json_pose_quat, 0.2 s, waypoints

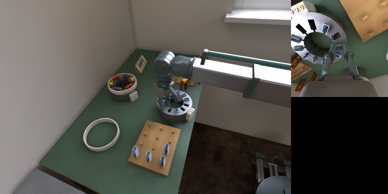R 815 -35 72, 1 0 -100, 57 82 0, 20. Base. Camera 664 434 620, 33 -63 -70, -92 -38 -9
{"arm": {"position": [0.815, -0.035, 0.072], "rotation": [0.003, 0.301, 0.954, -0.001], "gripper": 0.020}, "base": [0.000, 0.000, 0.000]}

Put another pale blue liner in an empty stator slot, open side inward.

{"arm": {"position": [0.815, -0.035, 0.071], "rotation": [-0.001, 0.301, 0.954, 0.001], "gripper": 0.032}}
